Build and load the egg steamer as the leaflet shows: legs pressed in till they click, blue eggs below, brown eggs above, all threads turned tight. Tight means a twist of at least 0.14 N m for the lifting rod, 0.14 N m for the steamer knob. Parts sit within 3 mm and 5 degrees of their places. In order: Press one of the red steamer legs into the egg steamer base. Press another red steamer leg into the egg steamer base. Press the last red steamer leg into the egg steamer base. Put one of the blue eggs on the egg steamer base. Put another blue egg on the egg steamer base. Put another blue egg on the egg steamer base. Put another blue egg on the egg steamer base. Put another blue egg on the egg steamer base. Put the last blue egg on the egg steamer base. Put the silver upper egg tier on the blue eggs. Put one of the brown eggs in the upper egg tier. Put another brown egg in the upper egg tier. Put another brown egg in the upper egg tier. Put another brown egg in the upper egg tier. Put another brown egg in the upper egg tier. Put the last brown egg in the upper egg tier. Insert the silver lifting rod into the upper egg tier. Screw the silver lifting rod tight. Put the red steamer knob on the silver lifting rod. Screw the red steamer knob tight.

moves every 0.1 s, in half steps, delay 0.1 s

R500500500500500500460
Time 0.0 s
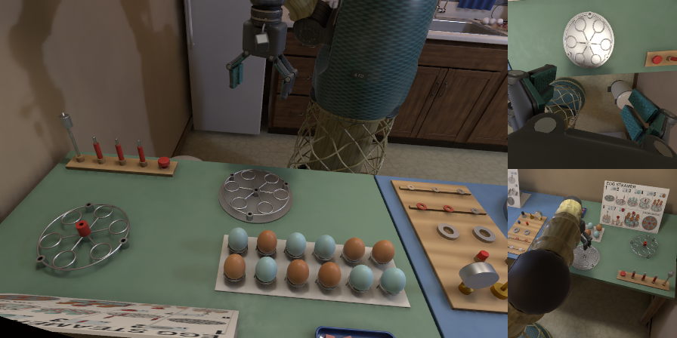C538 R507570410500600500408500539112e483462517

R496502501500500500460
R488504501500500500460
R473510500500500500460
R456518501500500500460
R437526502500500500470
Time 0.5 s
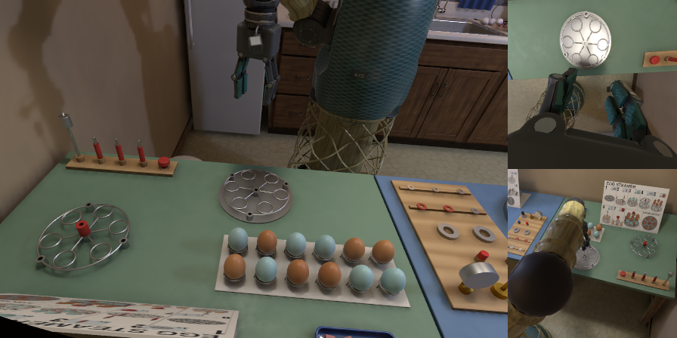C538 R503572410500600500408500539057e481463517

R421532502e462530509
R411536504e454536509
R405540504e456538508
R405542504e460536507
R407540502e464538505
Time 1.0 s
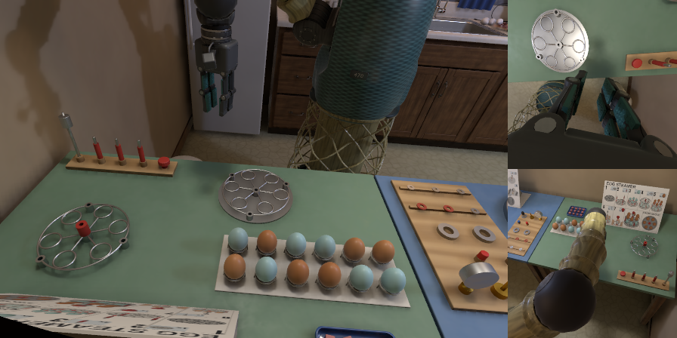C538 R479582411501600500408501539030e471471519

R407540502e465538504
R405540504e465538504
R405540504e467538502
R407540502e468540501
R410538503e470540500
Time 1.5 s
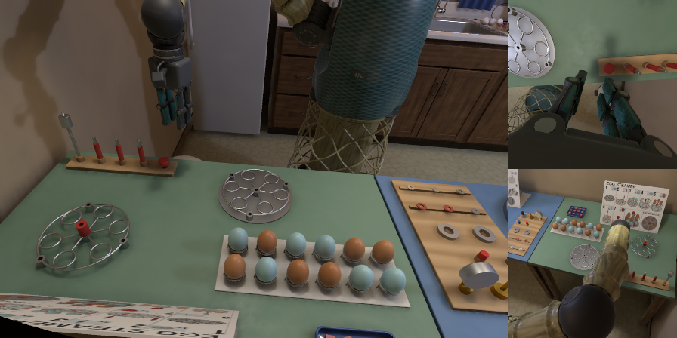C538 R453593412501600500408501539030e461482520

R410538503e472540499
R420534503e476536495
R435528504e482530496
R456516501
R473510500
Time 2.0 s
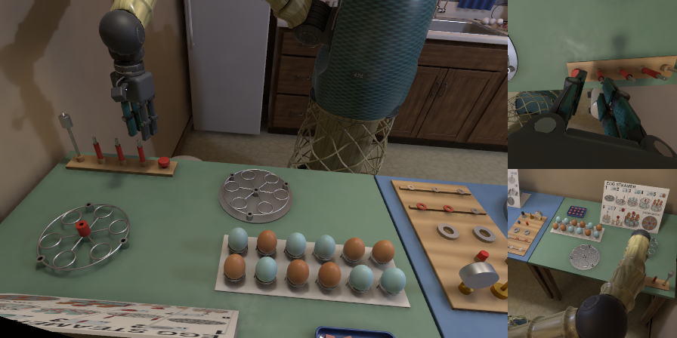C538 R431602413501600500408501539030e453493520

R486504501
hold
hold
hold
hold
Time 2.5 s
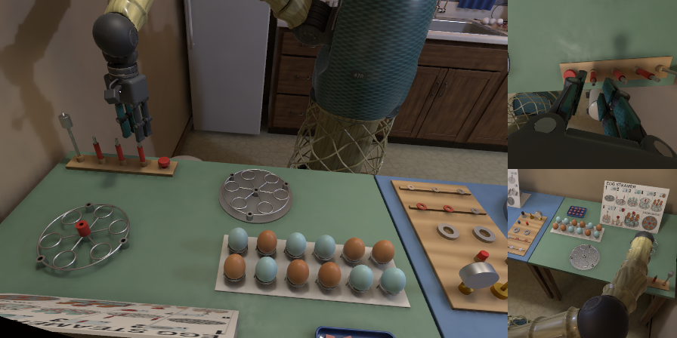C538 R429603413500600500408500539030e452494519

R502498499
R503498498
hold
R503498500
hold
hold
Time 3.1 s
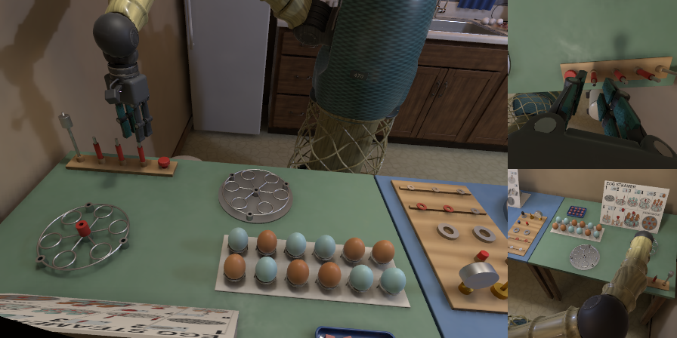C538 R429603413500600500408500539030e453494519

R500506500
R500516503
R498530504
R498544501
R500550500e489524488
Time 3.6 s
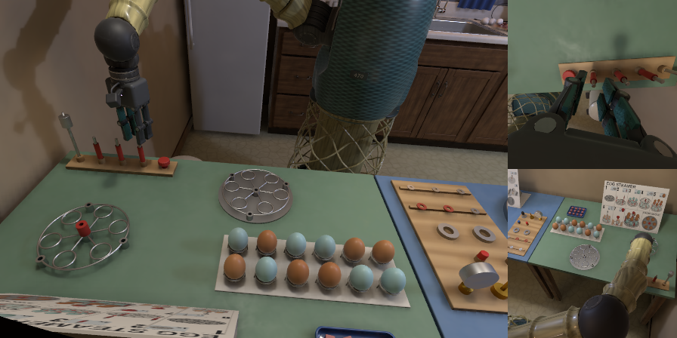C538 R428607413500600500408500539030e452495518

R500548500
R501536502
R503520500
hold
R502502499
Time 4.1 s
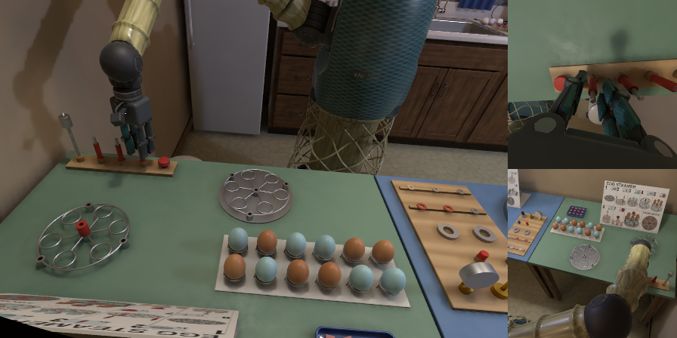C538 R428618413500600500408500539030e450500515

R500500500
hold
hold
hold
R502498499500500500470
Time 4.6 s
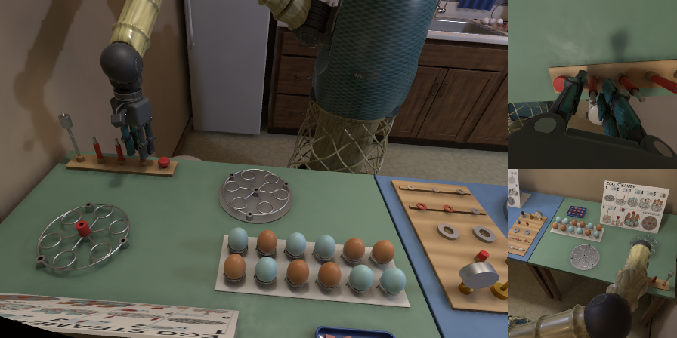C538 R428618413500600500408500539030e450500515

hold
hold
hold
R503494500
R503484500
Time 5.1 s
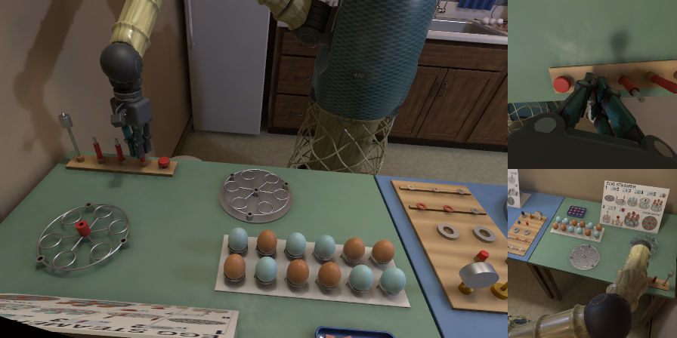C538 R428618413500600500408500539008e450500515

R503470500
R506456498
R516454491
R532464479e513484490
R554478465e518486474
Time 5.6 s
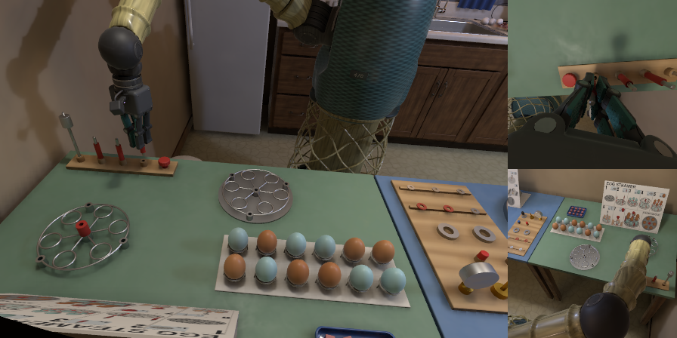C538 R431609412500600500408500539008e452496517

R573486450e528482457
R585492444e534482445
R593496438500498500500e536486441
R593500438e538490437
R593500438e540490437
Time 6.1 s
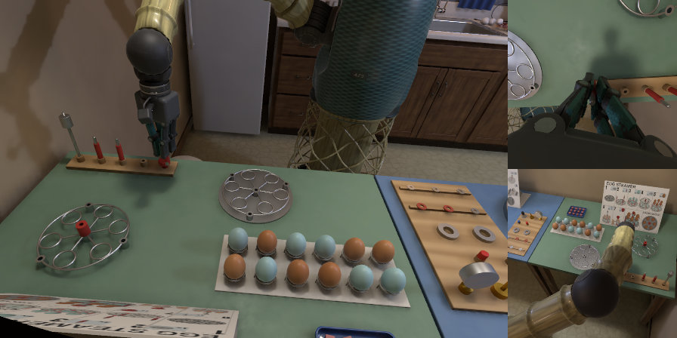C538 R452606397500600500408499539008e460492505

R594500439e542494439
R593500438e543496438
R593500438e545498436
R595502436e548500437
R590504437e550504437
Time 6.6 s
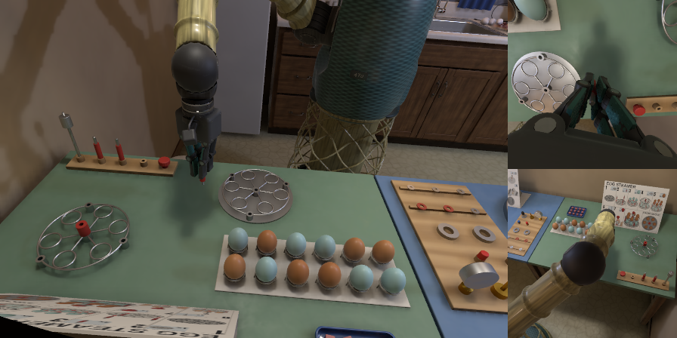C538 R477607380500600501408500539008e472490487

R590504437e550506437
R582504443e545508444
R570504453e541508454
R552504466e530508467
R533502478e519506478
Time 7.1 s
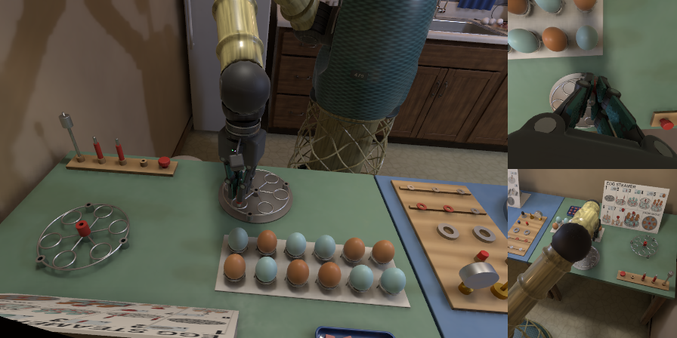C538 R499608366500600500408500539008e486492471

R518502487e509504488
hold
hold
hold
hold
hold
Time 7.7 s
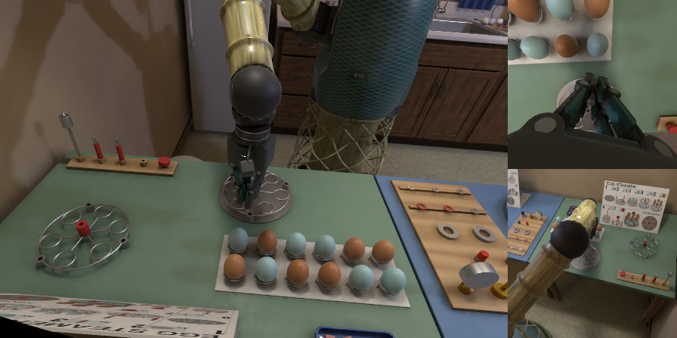C538 R503608363500600500408500539008e488493468

hold
R498500501
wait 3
R504504505
R506510511
R507518520
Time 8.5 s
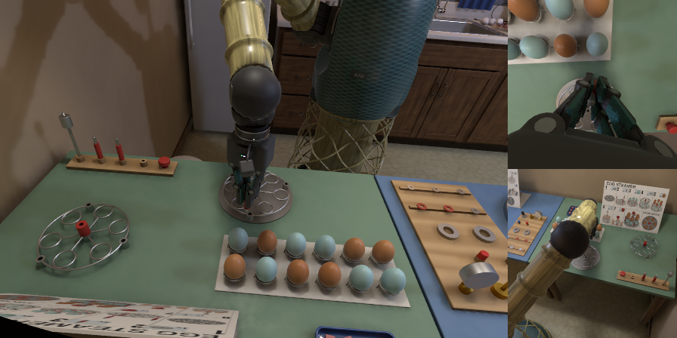C538 R502609364500600500408500539008e488493468

R512526526
R510528520
R507524512
R504520505
R501518502
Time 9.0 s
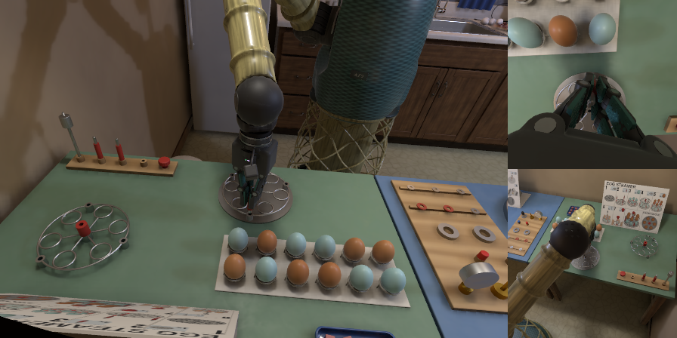C538 R504615368500600500408500539008e488492468

R501510502
hold
hold
hold
hold
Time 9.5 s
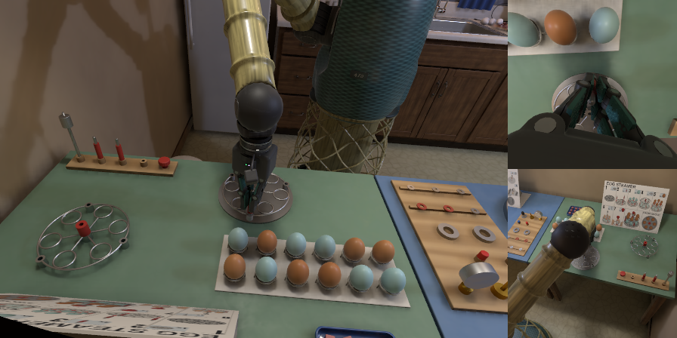C538 R505618369500600500408500539008e488493467

R500506500
R500514500
R500518500e495512494
R500516500e495510496
Re498508497
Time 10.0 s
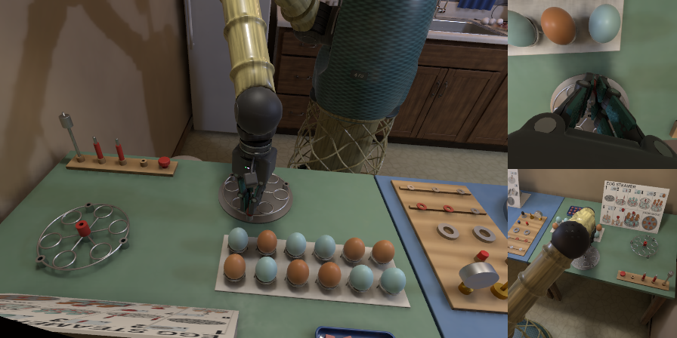C538 R505620369500600500408500539008e488494467

hold
hold
hold
R501508502
R501504502
R500500500
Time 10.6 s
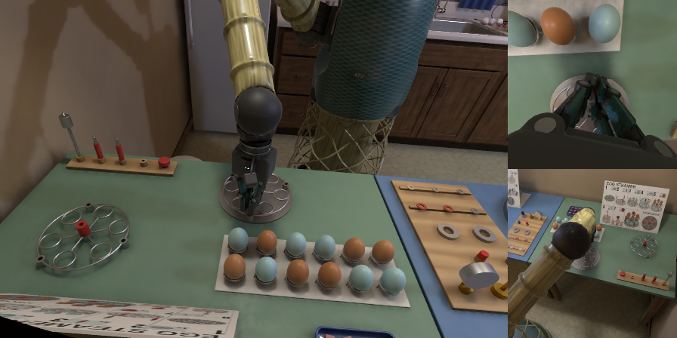C538 R505620369500600500408500539008e487495467

R500498500
R501496502
hold
hold
R501498502
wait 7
R500498500500500500522
hold
hold
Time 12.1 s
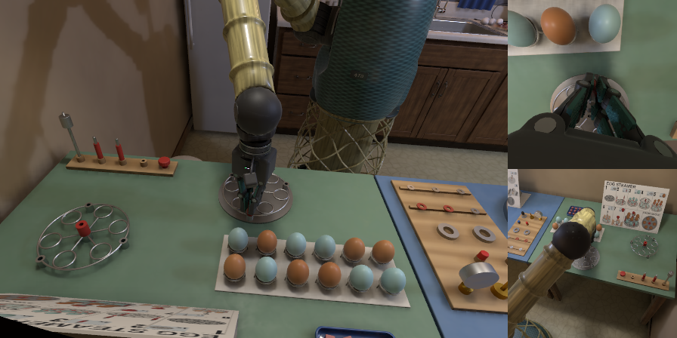C538 R504620369500600500408500539008e487495467

hold
R501498502
R501488502
R500474500
R500454500
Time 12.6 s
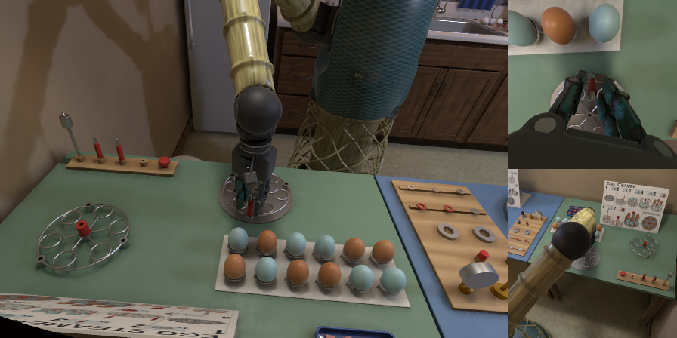C538 R504619369500600500408500539030e488494467

R498438501
R489426506e497468530
R477422512e489470538
R457432520e478476544
R440448527e470482547
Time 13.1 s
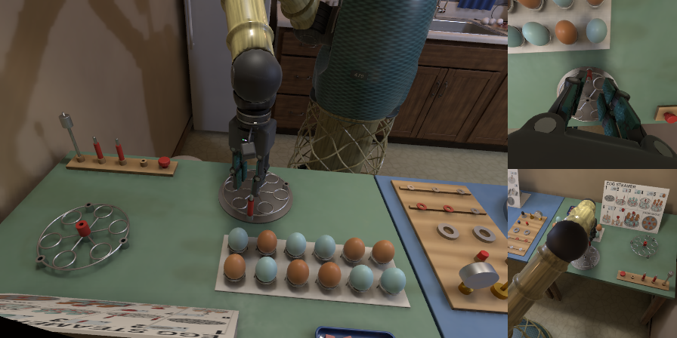C538 R502602370500600500408500539030e487486475

R422466536e461490552
R410480543e454498555
R403492548e452504553
R403500548e453510550
R405506546501502502500e454514549
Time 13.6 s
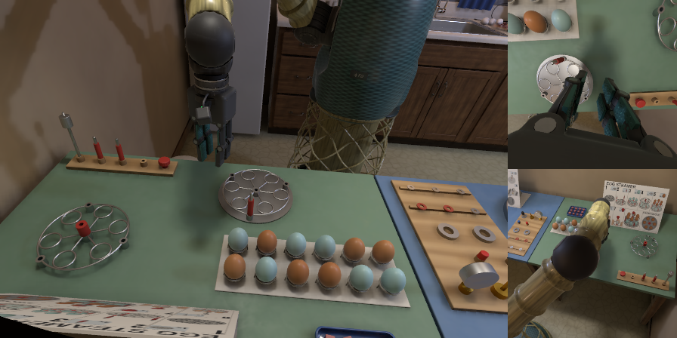C538 R480593380501600500408501538030e476484489

R405508546e458516547
R405512546e459516546
R403514548e459520546
R406516548e461522544
R406518548e464524542
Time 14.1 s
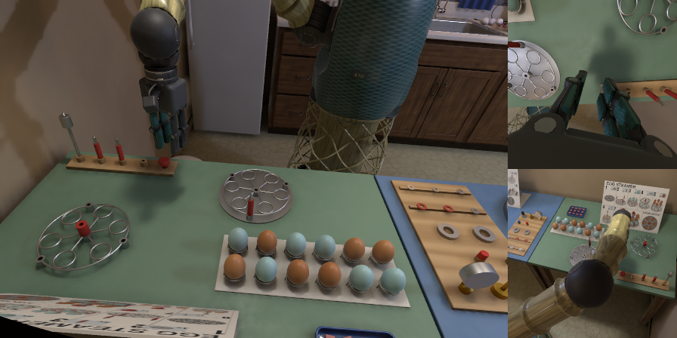C538 R453596393500600500408500539030e463489502

R408518547e464524539
R408520547e466526538
R408520547e468528537
R414518545
R427514540
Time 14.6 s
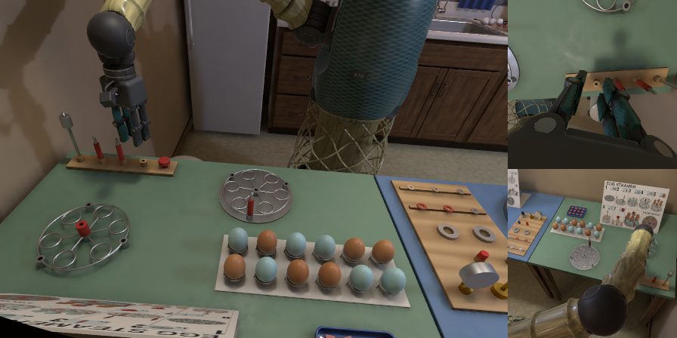C538 R428602406500600500408500539030e453496513

R444510532
R463504520
R478502514
hold
hold
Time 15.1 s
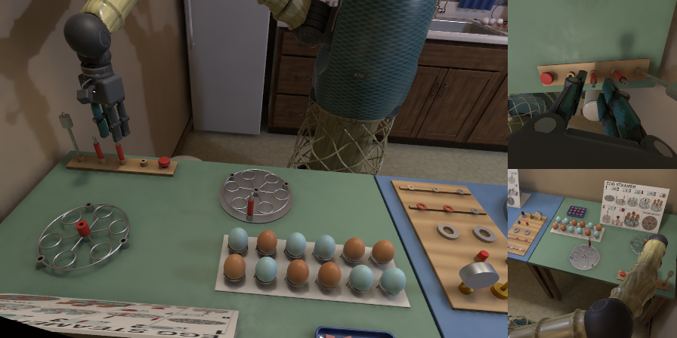C538 R413604414500600500408500539030e449500519

R502498499
hold
hold
R502498499
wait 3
R503504500
R503514500
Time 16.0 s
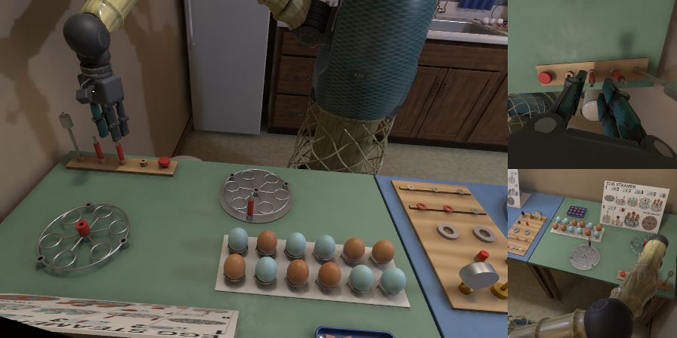C538 R413604414500600500408500539030e449500519

R503528500500498500500e492516499
R503540500
R501548502
R501544502
R501532502
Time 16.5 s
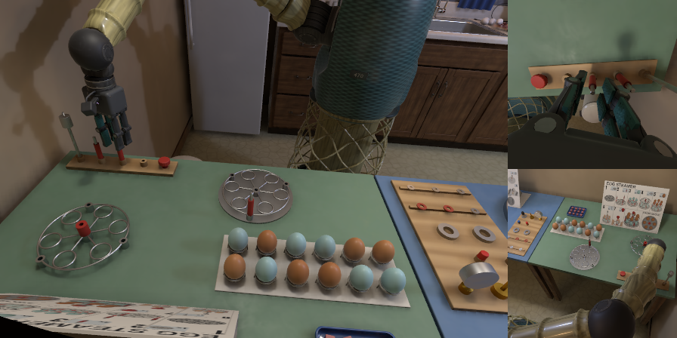C538 R413613414500600500408500539030e448504517

R503518500
R502506499
hold
hold
R501498502500500500470
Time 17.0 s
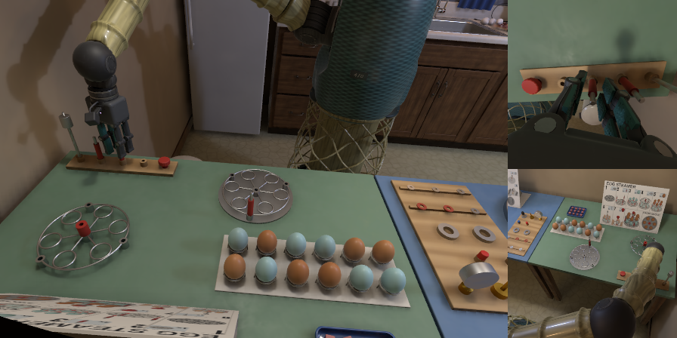C538 R413618414500600500408500539030e447505515

hold
hold
hold
hold
R502490499
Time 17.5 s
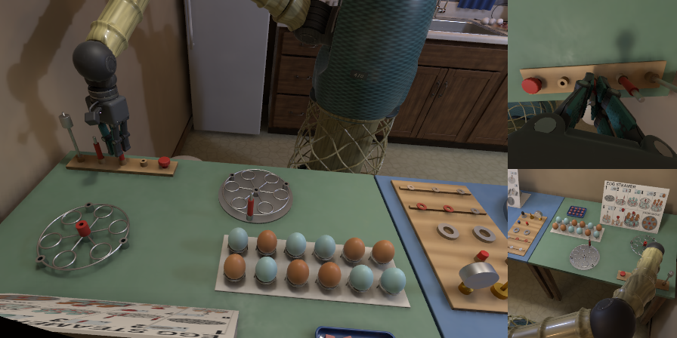C538 R413618414500600500408500539008e447505516

R503478500500496500500
R504462499500492500500e501490514
R509454498500490500500e502488519
R525458496500486500500
R546470491500482500500
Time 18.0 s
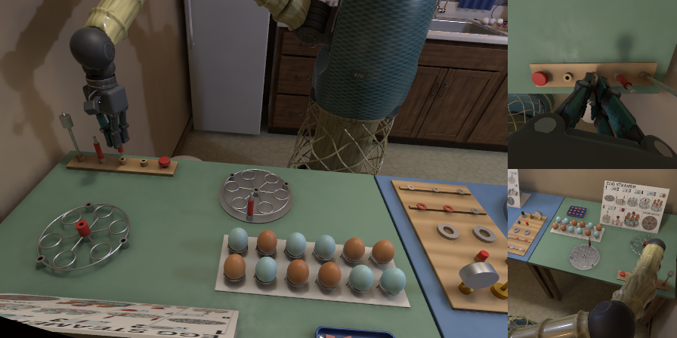C538 R415610414500600500406500533008e448503518

R570480487500480500500
R591488484500476500500e514478495
R601492482500474500500e514478492
R606496481500474500500e516480485
R608498481502474499500e518480481
